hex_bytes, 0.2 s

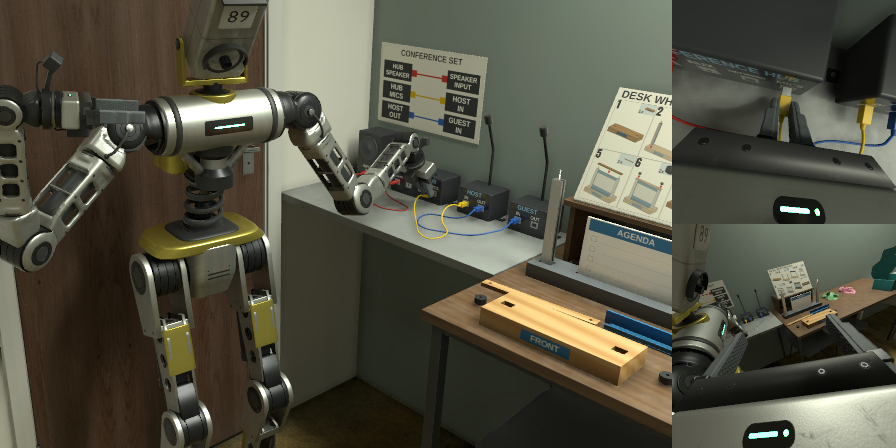R -346 283 1283, 94 7 33, 34 -4 -94, 110. L 302 690 2140, 40 83 38, 69 0 -72, 14. Base. Camera 737, 1 35 94, 100 -3 0

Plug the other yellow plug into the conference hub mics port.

800800800800800800000849803832800800800FFF800800800
